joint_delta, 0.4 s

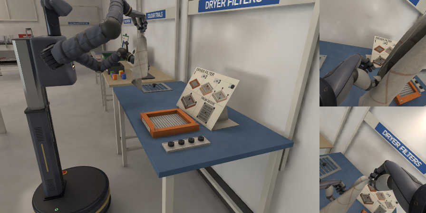R joints 115 27 -72 98 71 -80 54, 556 -16 1363, 33 12 -94, 88 32 35, 0, tips 14 42 124, 21 53 126, 2 46 125, -12 47 122, -28 49 109. L joints 48 36 -43 114 48 -55 85, 570 24 1114, 8 -84 -54, -99 -10 0, 30, tips 15 -25 125, 21 -69 126, 4 -69 125, -13 -70 121, -28 -72 109. Torso joints 742. Base. Camera 265 -1396 1388, 27 90 -36, 96 -28 0

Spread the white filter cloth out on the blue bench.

R500500500500500500500501t505532484i498480491m502492495r500501500l500500500 L469505497512476516503504t500502500i500498500m500498500r500498500l500498500 B500500500
